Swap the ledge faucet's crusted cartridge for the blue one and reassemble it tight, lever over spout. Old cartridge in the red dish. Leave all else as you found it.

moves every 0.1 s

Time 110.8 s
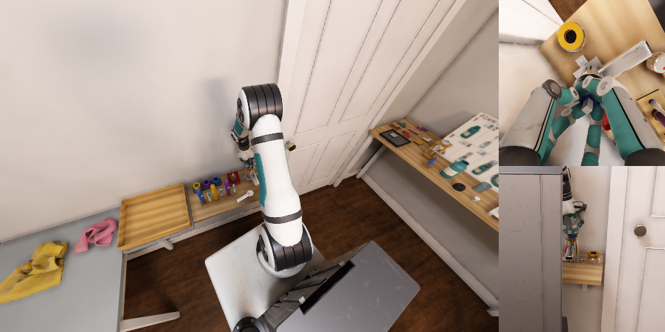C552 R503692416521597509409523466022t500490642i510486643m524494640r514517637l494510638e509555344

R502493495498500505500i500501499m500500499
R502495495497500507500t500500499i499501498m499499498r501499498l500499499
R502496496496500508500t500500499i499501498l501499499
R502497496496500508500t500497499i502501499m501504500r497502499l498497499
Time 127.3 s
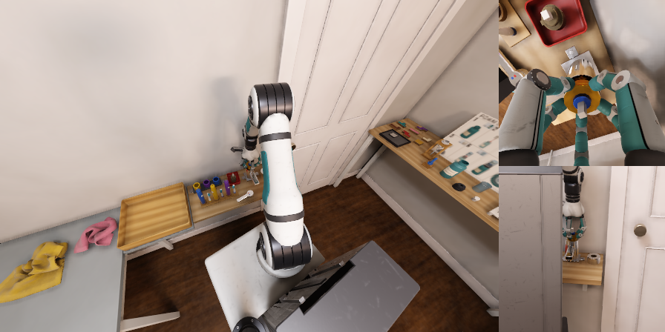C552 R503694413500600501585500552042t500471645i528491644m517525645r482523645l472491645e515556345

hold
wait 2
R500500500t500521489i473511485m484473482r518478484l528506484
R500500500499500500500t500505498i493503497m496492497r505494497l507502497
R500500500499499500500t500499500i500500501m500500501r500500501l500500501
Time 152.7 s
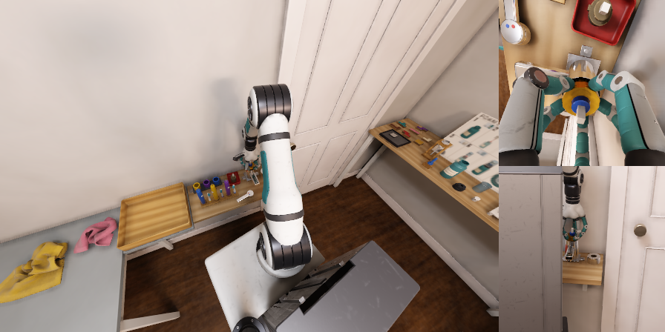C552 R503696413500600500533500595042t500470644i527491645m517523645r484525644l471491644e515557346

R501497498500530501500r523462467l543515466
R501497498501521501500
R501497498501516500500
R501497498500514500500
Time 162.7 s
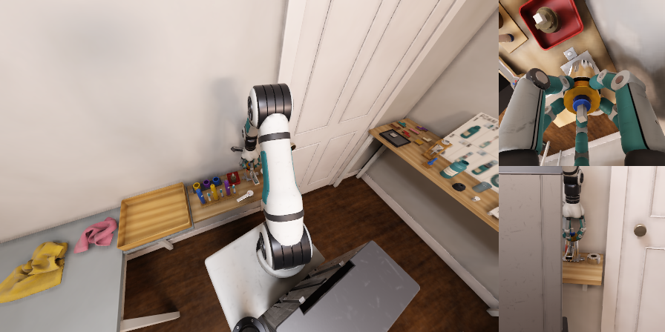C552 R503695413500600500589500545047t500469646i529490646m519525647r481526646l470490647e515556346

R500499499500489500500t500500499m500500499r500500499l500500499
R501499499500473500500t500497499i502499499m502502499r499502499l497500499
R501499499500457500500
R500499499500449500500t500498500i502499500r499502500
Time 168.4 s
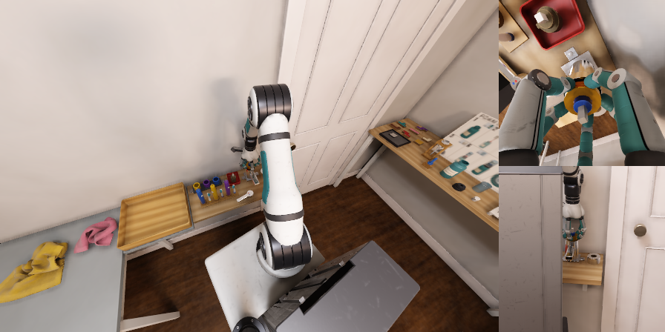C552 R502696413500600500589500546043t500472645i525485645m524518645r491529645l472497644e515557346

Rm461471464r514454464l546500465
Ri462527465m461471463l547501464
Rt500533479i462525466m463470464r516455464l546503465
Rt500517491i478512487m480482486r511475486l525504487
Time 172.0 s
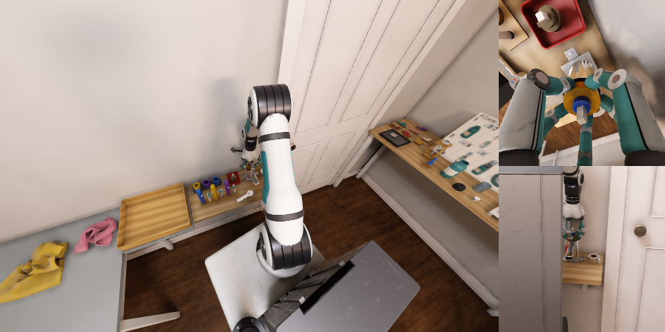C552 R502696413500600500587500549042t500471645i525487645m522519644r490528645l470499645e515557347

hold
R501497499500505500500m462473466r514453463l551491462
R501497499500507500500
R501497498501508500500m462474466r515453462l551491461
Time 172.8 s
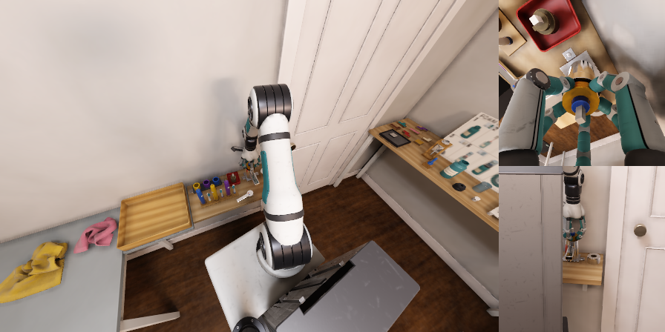C552 R503696413500600500591500542041t500471645i527493645m517522644r486526645l470496645e515557346

Rm465473467r515453462l553490460
R500497498500505500500
hold
Ri461521466m466473468r515453462
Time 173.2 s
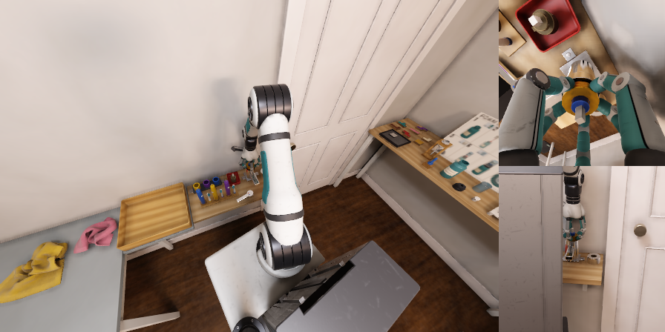C552 R503696414500600500591500541041t500470645i528503643m515523644r486525645l470494646e515557346

R500499499500500500500
Rt501536476i466497479m468475470r514457464l552494459
Ri473487484m496466476r525468465l545517462
Rt500542474i477485488m508482495r532488477l536530465
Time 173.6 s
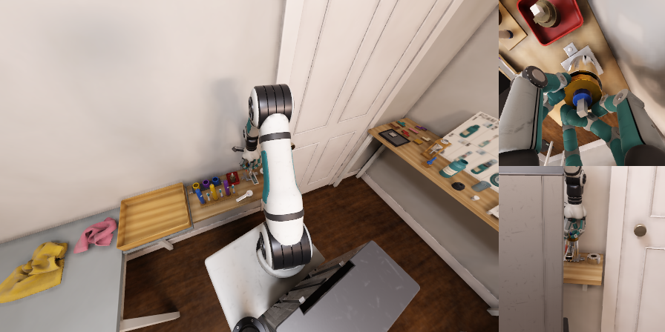C552 R503696413500600499590500543031t500464646i512519632m489496618r477497635l486473640e514557347

Rt500541475m511497510r532492481l527541472
Rt500536480i478490487m506504511r526489482l529534473
Rt500516494i490496495m501502502r510494494l514512492
R492499504502500500500t500499500i500500499m498500495r500500499l501499499
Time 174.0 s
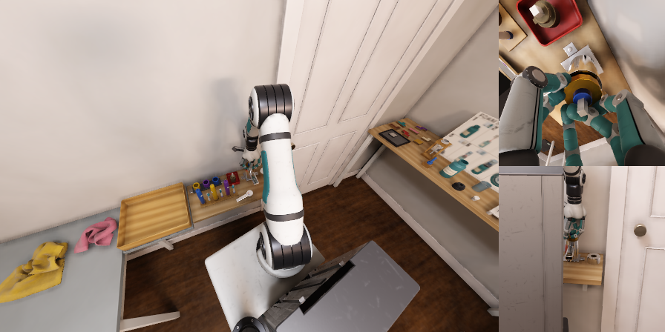C552 R504695413500600500591500542031t500463647i512519633m491494622r477497636l484473641e514557347

R491498503m499500496r499500499l500499499
R490495503t500500499i502500499m500501497r500501499
R489493502501499501500t500501499i503500499r501500499l502501498
R489491501501497500500t500499499i509495503m508507508r500505501l498503500
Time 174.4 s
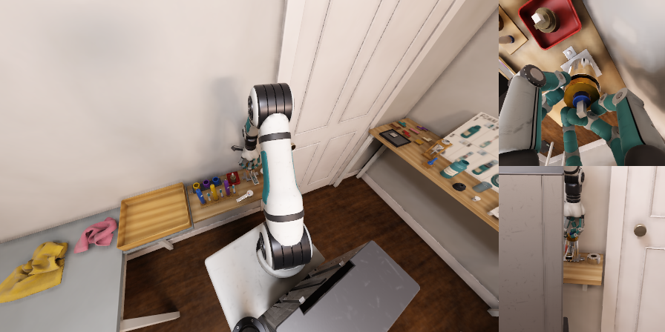C552 R502694413500600500591500542036t500462646i512517633m487501621r472502638l483472640e515556346

R492491502501495500500t500496500i516487509m519518518r500515505l488508504
R493492504501494500500i520484511m530529522r502525507l487507505
R494493505501491500500t500499500i516481509m544532521r503526507l487509504
R495497503500487499500i512487506m544531514r503516505l492507503
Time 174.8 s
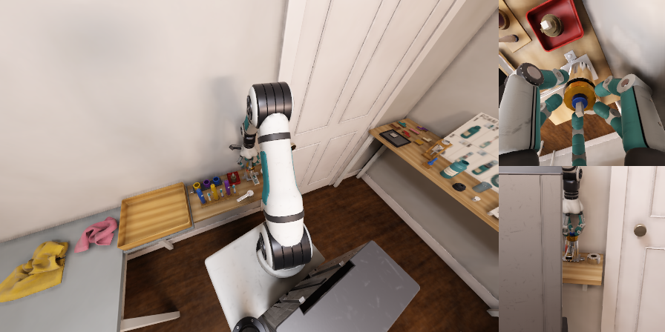C552 R500691415499600502587500550052t500459646i530502643m512525642r475523644l471480645e514555345

R498500499499484499500t500502500i506489503m518512505r503507502l494507501
R500499498499483500500t500503500i503492502m498497500l496505501
R502499498500485500500m489490498
R502500499500489500500m491492499
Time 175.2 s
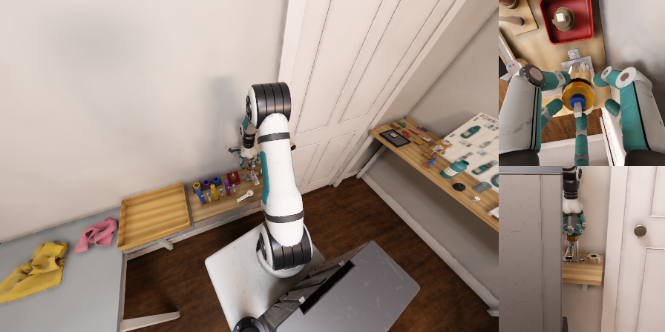C552 R500691414500600501571499571062t500462646i535490646m525533647r478530646l465488646e514555345

R501500499500494500500r500501500
R500500499i500499500
hold
hold
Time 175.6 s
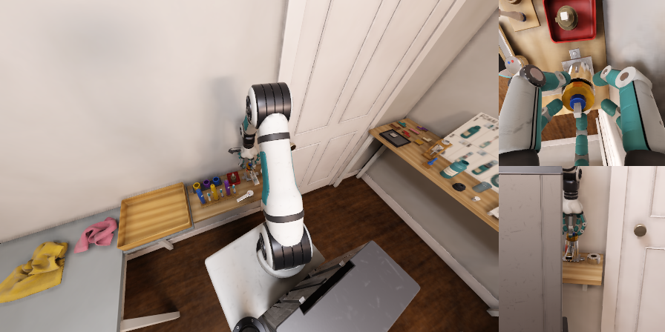C552 R500692414500600501569499573060t500462646i535489646m522530647r478530646l465488647e514555345

R504500498500498500500
R506501497500496501500
R506502497500494501500
R505504498500494500500
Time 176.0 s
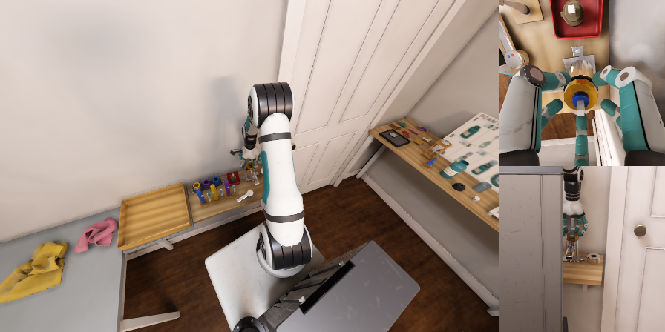C552 R502693414499600501563500577060t500462646i535489646m522530647r478531646l465488647e515555345

R503505499500494500500
R501505499500495500500
R501504499500496500500
R501502499
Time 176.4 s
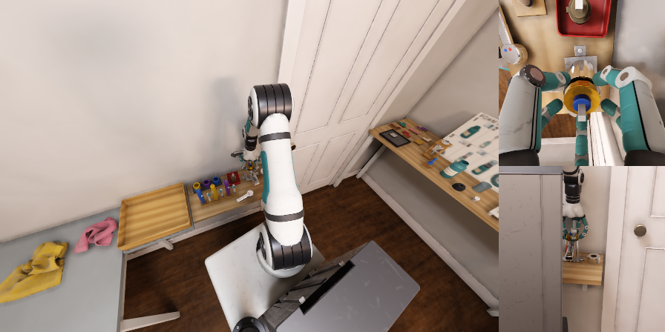C552 R503695413499600500558500581060t500462646i535489646m522530647r478531646l464488647e515556346

R501500499500499500500
hold
hold
Rt500503500i498501500m498497500r502498500l503501500
R500500500500501499500t500504500i496501500m497496500r503497500l504502500
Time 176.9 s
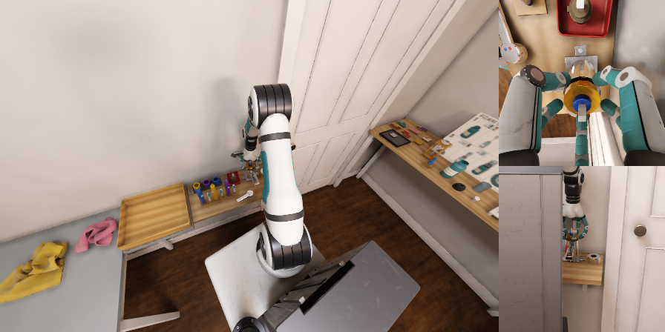C552 R503695413500600500558500582057t500463646i534489646m521529647r478530646l465489647e515556346

Rt500504500m497496500l505502500
R500499499500501500500t500504500i496501500m497496500r502497500l505502500
R500499499500503500500t500504500i496501500r502496500l504501500
R500499499500505500500t500504500m498498500r502497500l501500500
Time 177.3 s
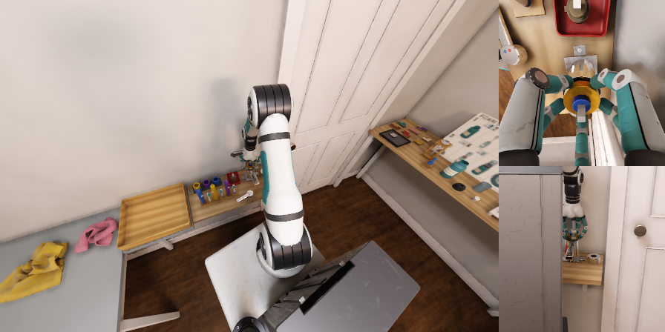C552 R503695413500600500560500580049t500468646i531490646m519526647r481527646l469490647e515557346

R500499499500508500500t500505498i492503497m494492496r505493497l509503496
R501499499500510500500t500517492i476508487m483478486r515479487l527508486
R501499499500511500500t500528484i463513474m475467472r523467474l540513472
R500498499500512501500t500529482i461514471m473466469r523465471l542512469
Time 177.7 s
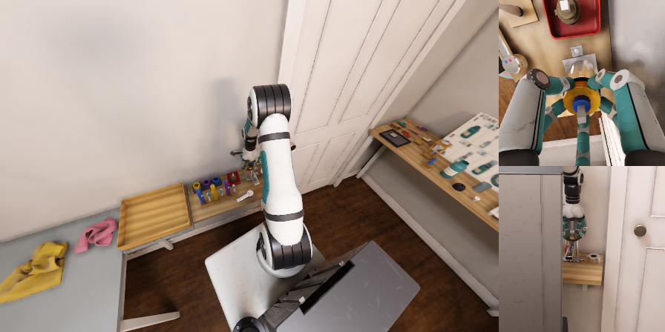C552 R503696413500600500572500570043t500471645i527489645m520522646r486526645l471493646e515557346

R500498499501511500500t500529482i462516471m472467469r521464471
R500498499501510500500m470468468r518463471l542508469
R500497500500507500500i463519471r516462472l542506470
R500497500500505500500m467470468r515461472l542504470
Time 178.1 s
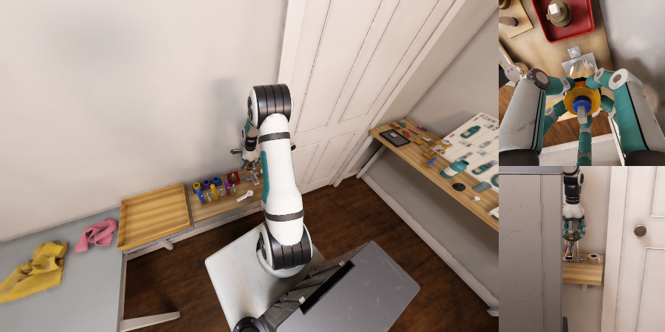C552 R503696413500600500579500562043t500471645i526487645m522520645r488528645l472495645e515557346

R500497500500504500500i464521471r514460472
R500497500500504500500l543503470
R500497500500504500500i465522471m466471468
R500497500500504500500i465523471m465472468l543502470
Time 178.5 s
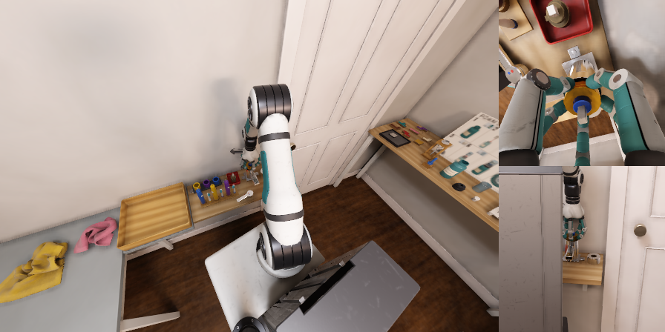C552 R502696413500600500580500560043t500471645i526487645m522520645r484525645l472495645e515557347

R500499499500500500500
hold
Ri465524471m464472468r518462471l543502470
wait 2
Rt500519490i473517483m473478481r515474484l530506483
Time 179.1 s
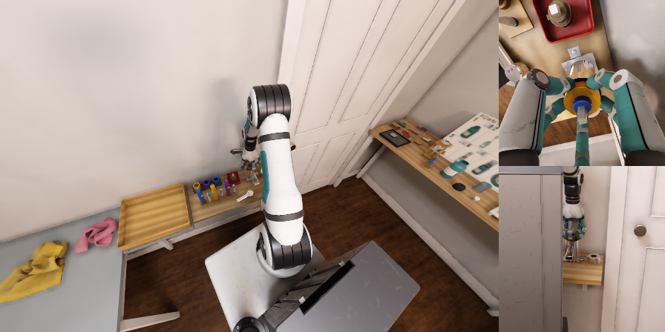C552 R502696413500600500578500562043t500472645i526488645m521521646r483525645l473491645e515557347

Rt500505498i493505497m493495497r504493497l508502497
Rt500499500i500500501m500500501r500500501l500501500
R501500499500502500500i501500500m500501500r499500500l499500500
Rt500499500
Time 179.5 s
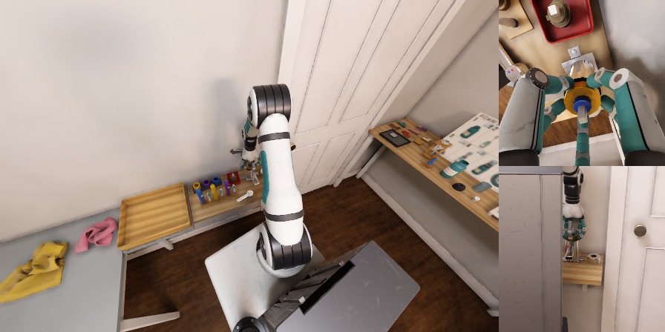C552 R502696413500600500579500561048t500469645i528486646m523523647r483527646l470492646e515557347

Ri501501499m499500499r499499499
Rt500497499i503500499m501502499r498501499l498498499
Rt500491500i509500500m503509500r495506500l491496500
Rt500488501i512500501m503512500r493508501l488495500
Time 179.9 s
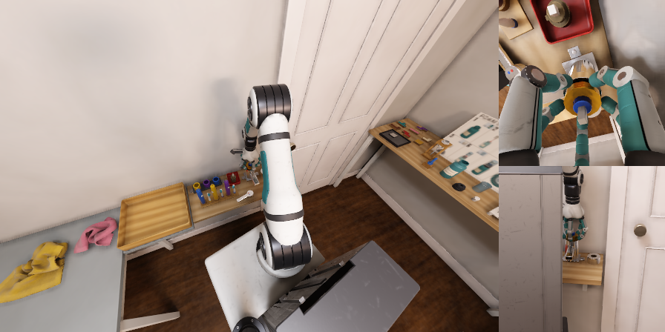C552 R503696413500600500580500560053t500466645i531486645m524525646r481528645l468490646e515557347

R500498499t500492502i509500502m501510501r495506502l491497501
R500493499m500505500r497503501l496498500
R501488499500499500500m499501500
R505479500500495500500l501500500
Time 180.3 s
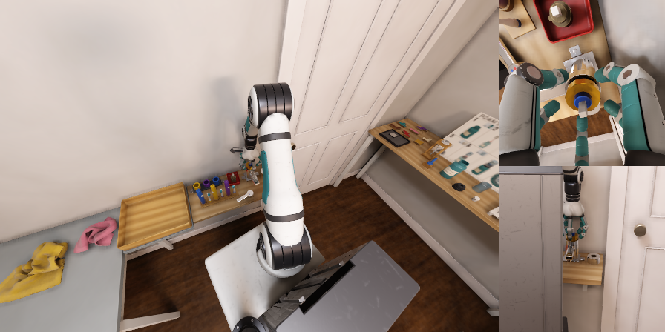C552 R503693413500600500579500562068t500458647i540486647m525534646r476534647l460487646e515556345

R509472500500490500500
R515470500500481500500i500501500
R520474501500471500500
R525483503500463500500
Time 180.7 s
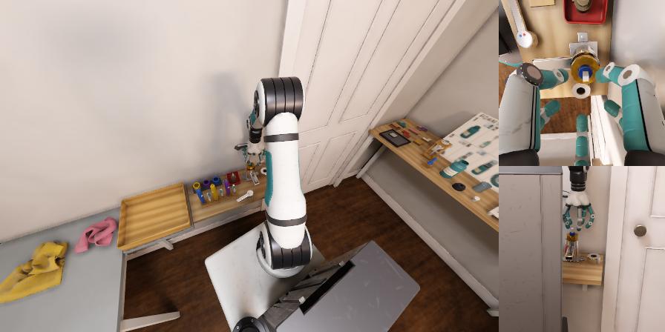C552 R510681414500600500553500585068t500458647i540487647m525534646r475534647l460487646e519550340

R528492504500459500500
R529505505500459500500
R527517505500461500500
R523529505500465500500
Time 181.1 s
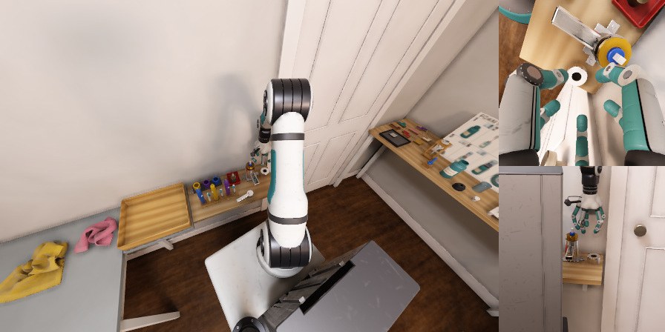C552 R521685417500600500495500600068t500458647i540487647m525534646r475534647l460487646e524551342

R519537504500471500500
R514543503500479500500
R509545502501486499500
R505537500501492499500
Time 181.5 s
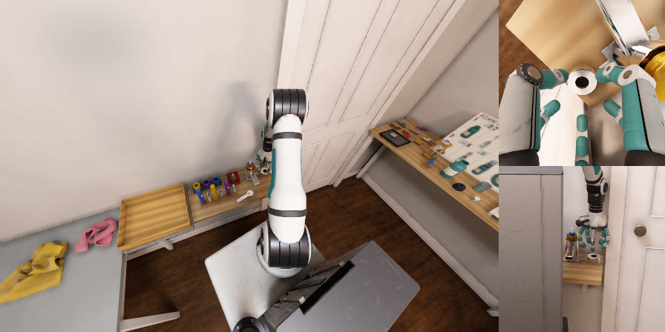C552 R527702418500600500468500595068t500458647i540487647m525534646r475534647l460487646e526562352

R502526499
R501516499501499500500
R500510499
R500504499500500500500
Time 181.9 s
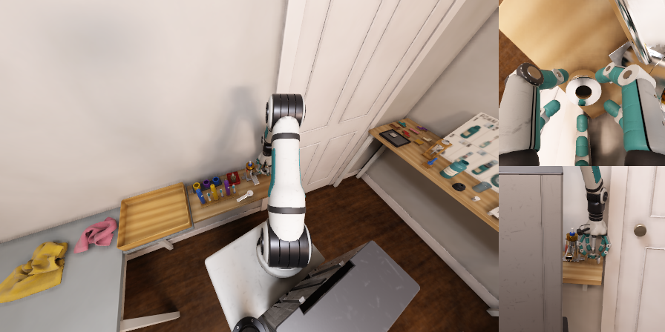C552 R527711418500600500465500594068t500458647i540487647m525534646r475534647l460487646e527567356

hold
hold
R499503500500499500500
R498507501
R499512501500499500500
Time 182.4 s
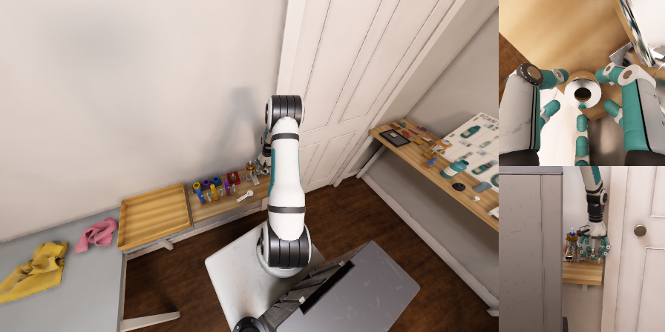C552 R527713418500600500465500593068t500458647i540487647m525534646r475534647l460487646e527569357

R499514501
R500512500500499501500
R500507499
R500503499
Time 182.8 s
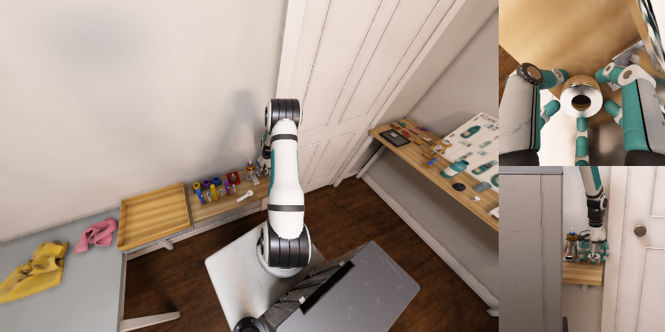C552 R527718419499600500463500593068t500458647i540487647m525534646r475534647l460487646e527573359

hold
hold
hold
Rt500503500i496501500m498498500r502497500l502501500
R501499499t500505500i495501500m497496500r503496500l504501500
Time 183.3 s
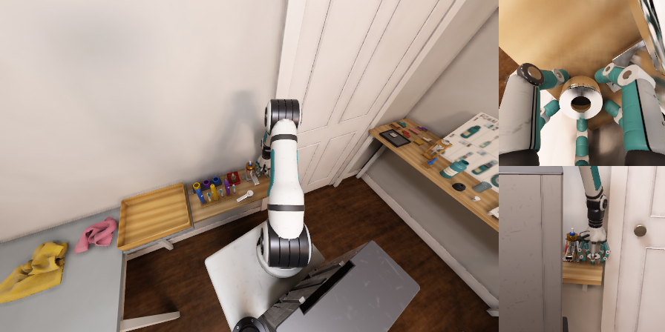C552 R527719419499600500463500593066t500459647i539488647m524533646r476533647l461487646e527573360

Rt500505500i495501500r503496500
Rt500505500i495502500m497496500r503496500l504501500
Rt500504500m497496500r502496500l504501500
R500498499t500501500i499501500m500499500r500499500l500500501
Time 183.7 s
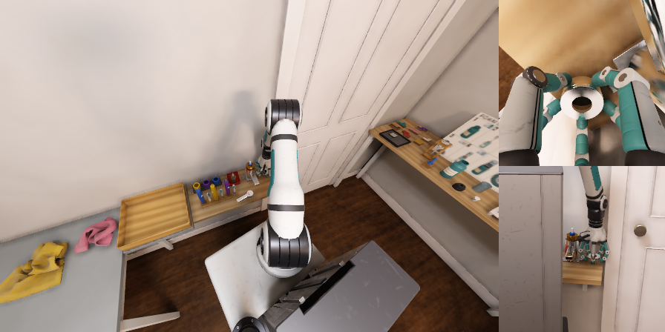C552 R527719419499600500463500593056t500465647i534489647m521529646r479529647l465489646e527573360

R501493499t500510496i485505494m492488495r509487494l513505495
R500486499t500520491i472509486m484478487r517476486l526509487
R500474499t500525488i467510482m480473483r520472482l532510483
R498462498t500523489i469510483m481475484l530509484
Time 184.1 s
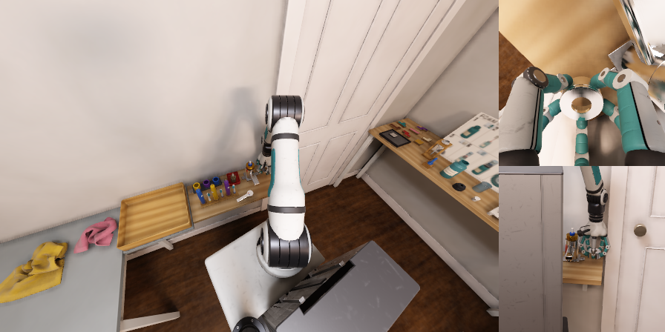C552 R527711419499600500463500593051t500467646i531490646m519527645r480527646l467490645e527569357

R494451496t500523489l531509484
R488444495r519474483l530509484
R478444493500500499500i471509484m483476485l529509485
R470448490t500522490r519475484
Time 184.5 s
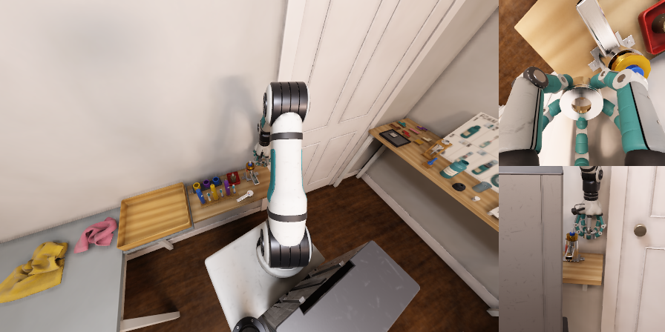C552 R521690417500600500463500593051t500467646i531490646m519527645r480527646l467490645e524555345

R462458490
R459470491
R466483494
R478495496m483477486l529507486
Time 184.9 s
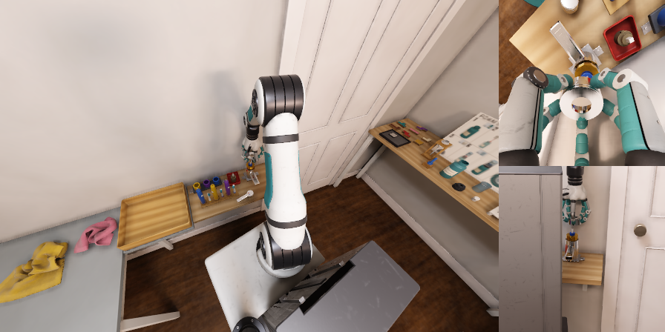C552 R504676413501600500463500593051t500467646i531490646m520527645r480528646l467490645e518547337

R490512498
R497524499
R500527500
R501524500
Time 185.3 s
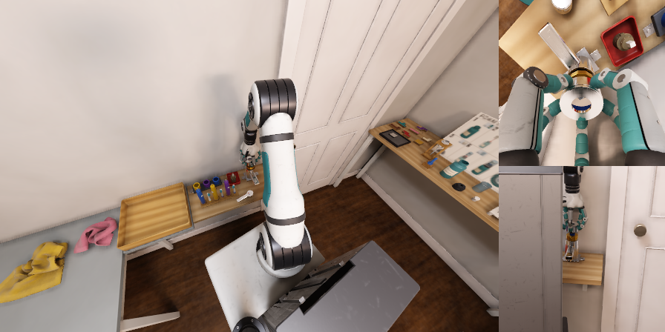C552 R502686413500600500463500593051t500467646i531490646m519527645r480527646l467490645e516551341

R501518499
R501514499
R501511499t500521490i472509485m483478486r518475485l528507486
R501509500
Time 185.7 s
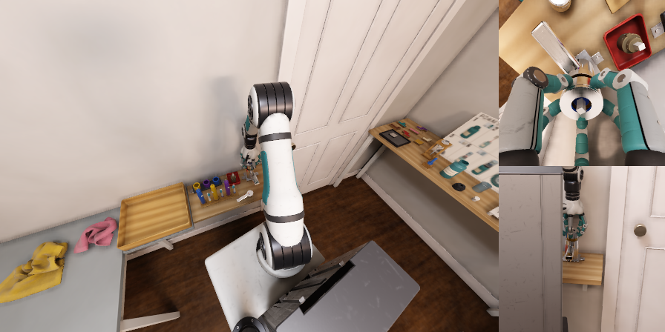C552 R502692413500600500463500593051t500467646i531490646m519527645r480527646l467489645e515555345

R501507499
R500506499t500522490m482477486r519475484l529507486
R500504499i471509484m482477485l529508485
R500503500
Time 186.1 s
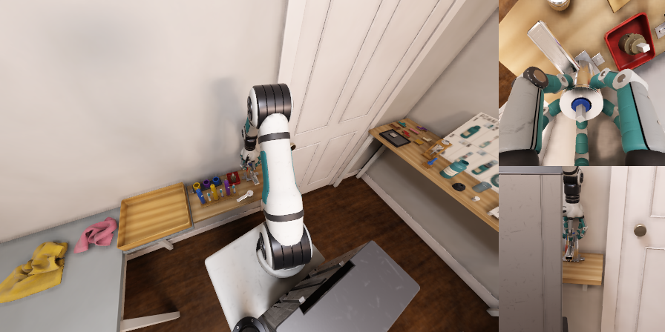C552 R502695413500600500463500593051t500467646i531490646m519527645r480527646l467489645e515556346

R501502499
hold
hold
R500499500
hold
